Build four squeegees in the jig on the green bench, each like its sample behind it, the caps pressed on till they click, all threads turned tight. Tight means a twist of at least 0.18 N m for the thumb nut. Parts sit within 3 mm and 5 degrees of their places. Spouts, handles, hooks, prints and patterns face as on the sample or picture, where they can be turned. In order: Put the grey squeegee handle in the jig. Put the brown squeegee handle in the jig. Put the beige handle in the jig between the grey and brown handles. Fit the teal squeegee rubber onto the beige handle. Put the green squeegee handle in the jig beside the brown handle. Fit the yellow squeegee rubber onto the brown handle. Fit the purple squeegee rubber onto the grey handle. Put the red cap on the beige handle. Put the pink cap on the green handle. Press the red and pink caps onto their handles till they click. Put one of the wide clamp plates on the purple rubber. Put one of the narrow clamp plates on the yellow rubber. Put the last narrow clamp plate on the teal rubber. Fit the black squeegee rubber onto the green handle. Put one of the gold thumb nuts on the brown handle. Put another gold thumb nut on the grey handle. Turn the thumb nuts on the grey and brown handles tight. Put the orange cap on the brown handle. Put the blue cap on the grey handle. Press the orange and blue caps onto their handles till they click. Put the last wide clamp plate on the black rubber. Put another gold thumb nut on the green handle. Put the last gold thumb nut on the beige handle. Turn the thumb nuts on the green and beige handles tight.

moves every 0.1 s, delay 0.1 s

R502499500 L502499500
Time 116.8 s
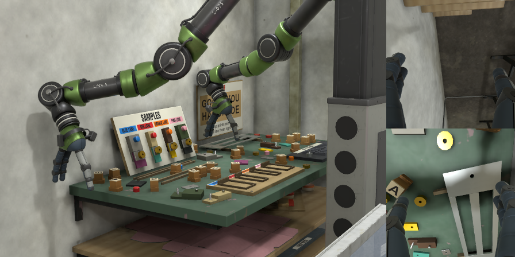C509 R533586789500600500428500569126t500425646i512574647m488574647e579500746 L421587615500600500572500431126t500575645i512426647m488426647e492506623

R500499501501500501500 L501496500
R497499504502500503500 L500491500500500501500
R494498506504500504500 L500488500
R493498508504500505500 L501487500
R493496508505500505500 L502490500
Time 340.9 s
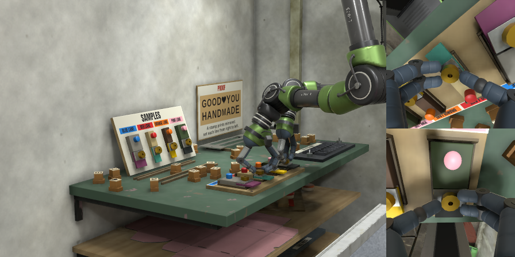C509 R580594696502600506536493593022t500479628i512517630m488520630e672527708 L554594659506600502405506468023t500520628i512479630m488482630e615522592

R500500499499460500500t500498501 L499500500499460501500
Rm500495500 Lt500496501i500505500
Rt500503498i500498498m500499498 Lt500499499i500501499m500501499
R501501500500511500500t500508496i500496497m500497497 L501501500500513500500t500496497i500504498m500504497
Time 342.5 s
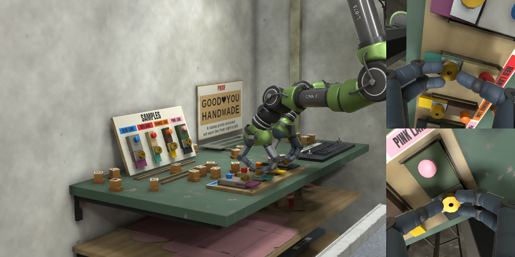C509 R580594696504600503586495551016t500482628i512514630m488516630e677526709 L554594660504600497411505544015t500516627i512482630m488486629e622520590

Rt500507497i500494497
R500501499t500503499i500497499m500497499 L499501498t500497499i500504498m500502499
R500499498t500499500i500500501m500500501 L499500498t500500499i500500499m500499500
R500499498500488500500t500498500i500502500m500502500 L499499497500489500500t500502500i500498500m500498500
R501499498500470500500t500497500i500503500m500503500 L500500497500472500500t500503500i500497500m500497500
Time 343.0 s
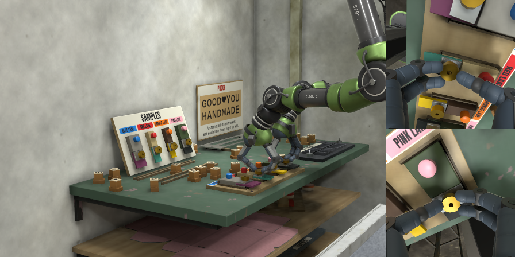C509 R580594696504600503586495551017t500481628i512515630m488517630e677526709 L553594660504600497411505545016t500516627i512481630m488486629e622520590

R501499499500452500500 L501500497501455500500
R501499499500440500500t500499500 L501500499501444500500
R501499499500434500500t500501500i500503500m500502500 L500499499501438501500i500501500
R500499500500432500500t500501500i500503500 L500499501500436501500i500501500
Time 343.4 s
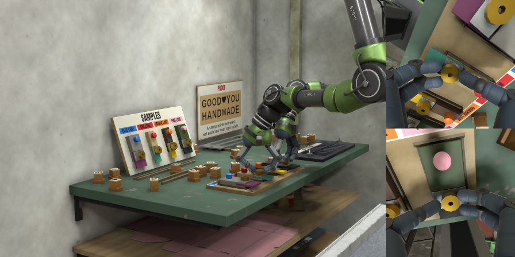C509 R580594696503600505557494582023t500479628i512517630m488519630e674527708 L554594659506600499400506506022t500519628i512479630m488483629e618521590

R500499500499441500500t500503502i500496501m500496501 L500499501500436501500
R500500500499461500500i500496501 L500499501500436501500
Rt500504501i500495500m500495500 L501499500499436500500
Rt500498500i500495500m500499500 L501499500499436500500m500498500
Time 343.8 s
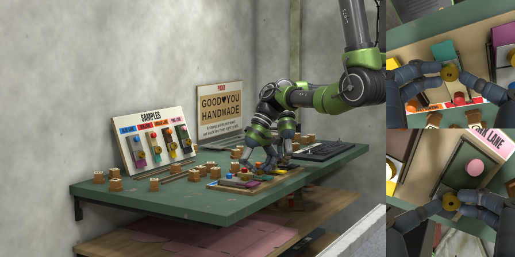C509 R580594696499600505494494600019t500481629i512516631m488518631e665527708 L553594659504600504421505439022t500519627i512480630m488482629e612524596

R501501500t500503499i500498499m500498499 L502499499499445500500t500498502i500505500m500504501
R501503500t500509494i500494496m500493496 L501499499499464500500m500504501
R501504499500509500500t500514492i500492495m500490495 L501500499t500502502
R501503499500526500500 Lt500501500i500499500m500501500
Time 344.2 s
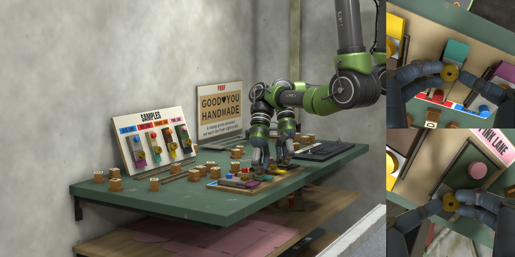C509 R580594696499600505488495599017t500481629i512515631m488516630e664527708 L554594659501600505471505404019t500518629i512482630m488483631e608526604

R501503499500543500500t500513493i500491496m500490496 L501501499t500494497i500504498m500504498
R501502499499555500500t500514492i500490495m500488495 L501503499t500487493i500508496m500508496
R501502499499559500500t500515491i500488495m500486494 L501504500500509500500m500508495
R501502499499561500500 L501504500500529500500i500509496m500509495
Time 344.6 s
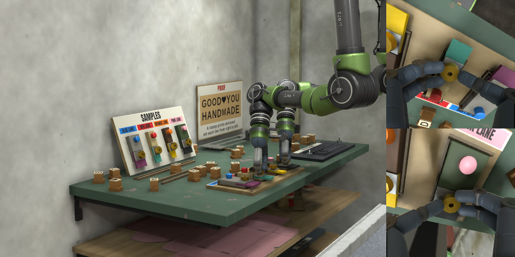C509 R579595696501600506525494597016t500483628i512514630m488517630e669527708 L553594659501600505476505403017t500517628i512483630m488484630e608526605

R501502499499561501500i500489494m500486493 L500504500500548500500t500489494i500511495m500510495
R501502498499562501500 L500503499500561500500t500487492i500512494m500511494
R501502498499553502500 L501503499499566500500t500486492i500513494m500511494
R501501497498535502500 L502503498499567500500t500488495i500515493
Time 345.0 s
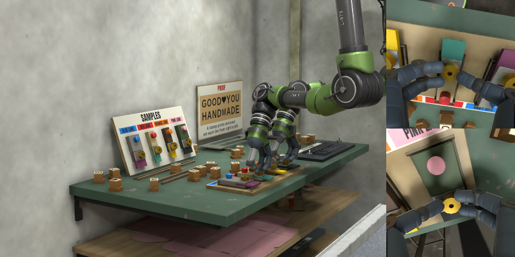C509 R579595697505600505580493560015t500483628i512513630m488518630e676526709 L553594660503600505440506420013t500515626i512482630m488487629e610525600

R501501497 L502503497499558500500t500491497m500506497
R501501497499507502500t500513493i500492497m500483492 L502503496500539501500t500494499i500514493m500504499
Lt500496500i500513493m500501500
hold
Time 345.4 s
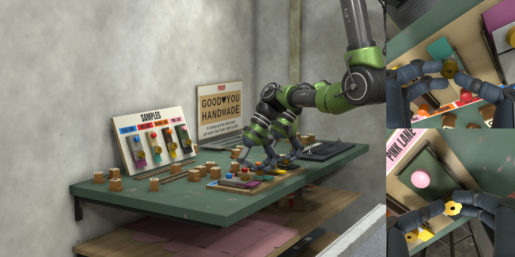C509 R579595697505600502594495534012t500485627i512510628m488519631e678526710 L553594660505600501404505472010t500513625i512481631m488491627e614523594

Lt500494499i500516491m500501500
hold
Rt500510495i500496498m500486493 Lt500495499i500514493
R500501496t500504499i500498500m500494498 L501505496499501500500t500498500i500506498
R501499496500501500500t500499500i500501500m500501500 L501505497499500500500t500501500i500499500m500499500
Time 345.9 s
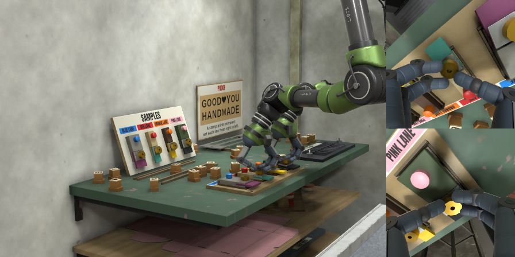C509 R579595697505600502594495533012t500485627i512510628m488519631e678526710 L553594660504600502403504477010t500513625i512481631m488492628e615522593

R501498496t500498500i500502500m500502500 L501505497500500500500t500502500i500498500m500498500
R501498496500499500500t500497500i500503500m500503500 Lt500504500i500497500m500496500
R501498496500488500500t500496500i500505500m500503500 L501503497t500505501i500496500m500495501
R501499497500474500500t500494501i500511501m500503499 L501502497t500512504i500494500m500485503
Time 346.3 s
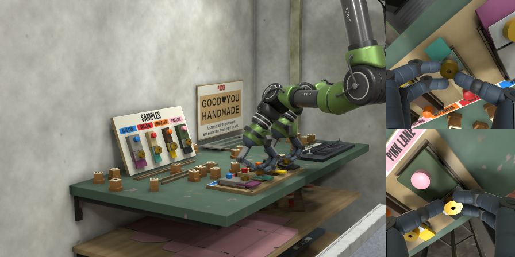C509 R579594697505600502594495533017t500483627i512512628m488521631e678526710 L553594660504600502403504477012t500513624i512478631m488491626e615522593

R502499497500463500500t500492502i500512502 L501500497t500512504m500482505
R501499498500459501500t500500502i500505502m500496499 L502498497t500507504i500498500m500480506
R500499499500468501500i500502502m500495500 L501491499i500502500m500491503
Ri500501501 L501484500t500504501i500498500m500495501
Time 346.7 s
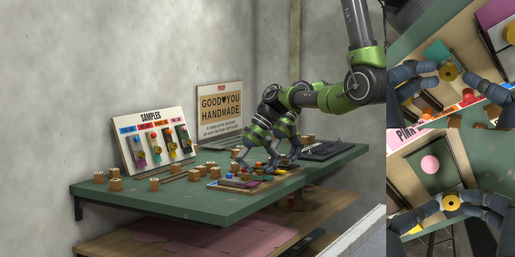C509 R580594696504600504578494562029t500477629i512522630m488523630e677526709 L553594660504600501403504477035t500525628i512473631m488475630e615522592

Rt500504500i500501500m500495500 L501472500t500509503i500492502m500494502
Rt500504500m500495500 L501461500i500492502
R501502500t500504500m500495500 L501452500t500506502m500496502
R501503500500501500500t500501499i500498499m500499499 L501449500
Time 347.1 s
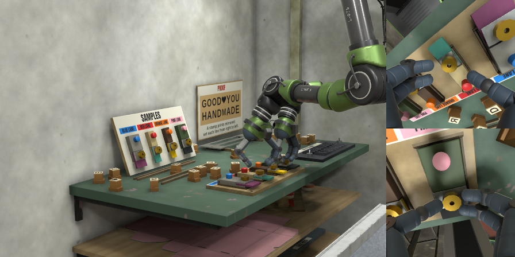C509 R580594696503600504567495574022t500482629i512523631m488517631e675526709 L553587660504600501403504477048t500532631i512468633m488467632e615522591

R501504500500512500500t500506496i500494498m500495497 L501455500
R500503500500526500500t500512493i500490496m500491495 L501464500
R500502500500537500500t500515491i500488495m500488494 L501477500
R500500500499541500500t500513492
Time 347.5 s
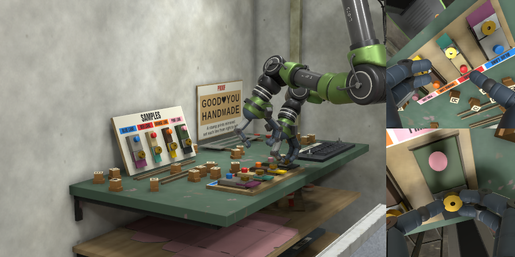C509 R580595696504600504575495566016t500484627i512519629m488516630e676526709 L553572660504600502403504477052t500535632i512466633m488466633e616522591

R500500499499532501500i500490496m500486494
Rm500485493
R501501498500509501500t500513493
hold
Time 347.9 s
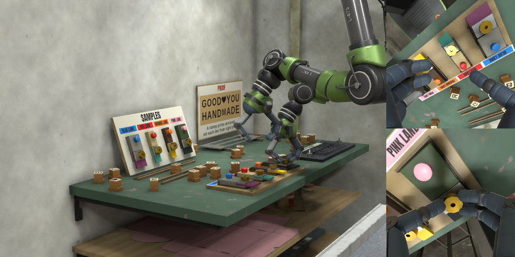C509 R579595696505600502593495536016t500485627i512518630m488518630e678526710 L553569660504600501403504477052t500535632i512466633m488466633e615522591

hold
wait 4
L500500499
L499500499
hold
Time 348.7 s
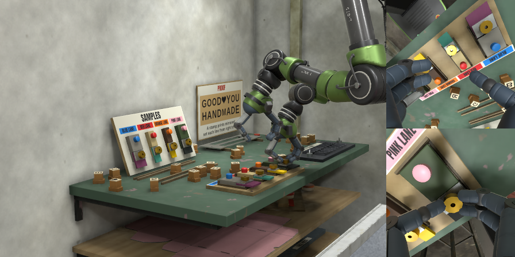C509 R579595696505600502594495534016t500485627i512518630m488518630e678526710 L553569660504600501403504477052t500535632i512466633m488466633e615522592

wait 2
R501501498t500510495i500492496m500487494
R501501499500500500500t500504498i500497498m500495498
Rt500499500i500501500m500501500
Rt500498500i500502500m500502500
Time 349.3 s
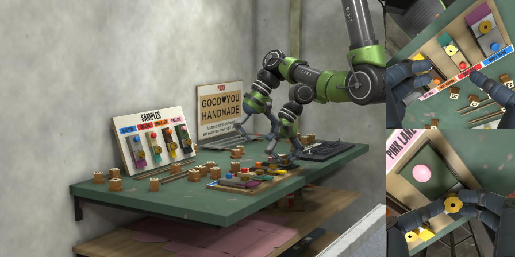C509 R579595696505600502594495534017t500484627i512518630m488518630e678526710 L553569660504600501403504477052t500535632i512466633m488466633e615522592

R501500499t500497500i500503500m500503500
R501499499t500496500i500505500m500504500
R501497499t500493501i500507501m500505500
R501496500i500504501
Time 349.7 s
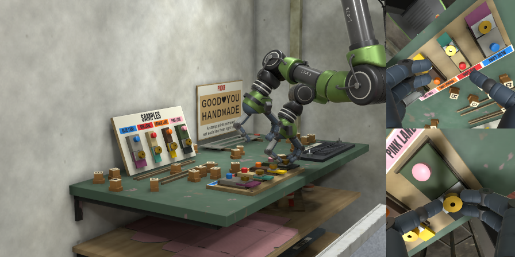C509 R579595696505600502594494534024t500480628i512522630m488521630e678526710 L553569660504600501403504477052t500535632i512466633m488466633e615522592

R501490500
R501483500t500495501i500503500m500504500
R500471500t500489504i500509503m500510503
R501460500
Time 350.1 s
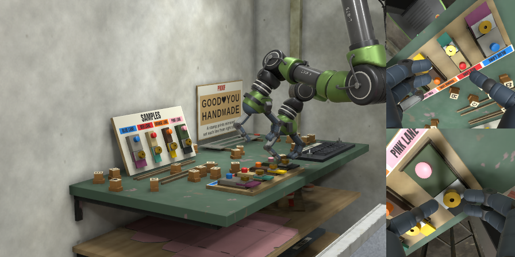C509 R579591696505600502594495534035t500474629i512526630m488526631e678526710 L553569660504600501403504477052t500535632i512466633m488466633e615522592

R501452500
R501449500
R501455500t500499500
R501465500
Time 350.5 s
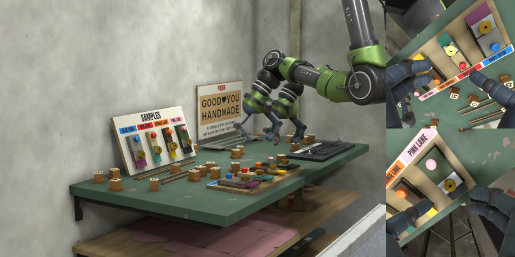C509 R579576696505600502594495534051t500465632i512534633m488534633e679526710 L553569660504600501403504477052t500535632i512466633m488466633e615522592

R501479500
hold
hold
hold
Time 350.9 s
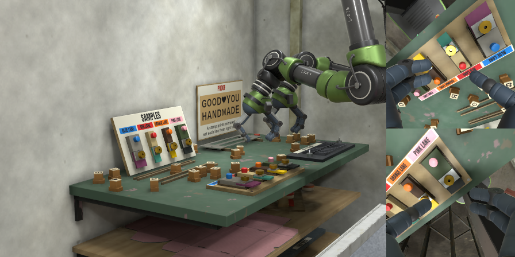C509 R580569696505600502594495534052t500465632i512534633m488534633e678526710 L553569660504600501403504477052t500535632i512466633m488466633e615522592

hold
hold
hold
hold
R500500499
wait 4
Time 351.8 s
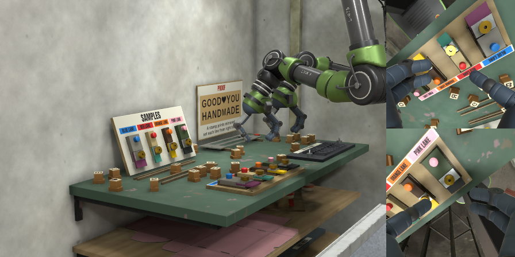C509 R579569696505600502594495534052t500465632i512534633m488534633e678526710 L553569660504600501403504477052t500535632i512466633m488466633e615522592

hold
hold
hold
hold
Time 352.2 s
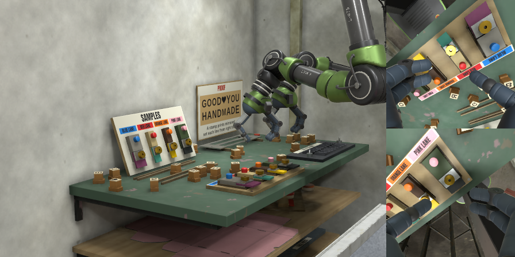C509 R579569696505600502594495534052t500465632i512534633m488534633e678526710 L553569660504600501403504477052t500535632i512466633m488466633e615522592

hold
hold
hold
hold
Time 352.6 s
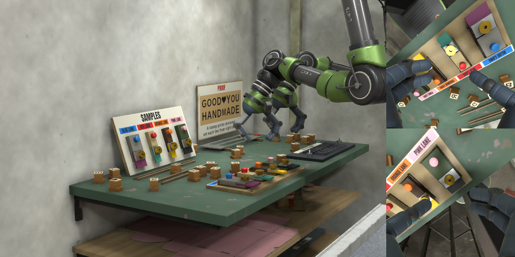C509 R579569696505600502594495534052t500465632i512534633m488534633e678526710 L553569660504600501403504477052t500535632i512466633m488466633e615522592

done
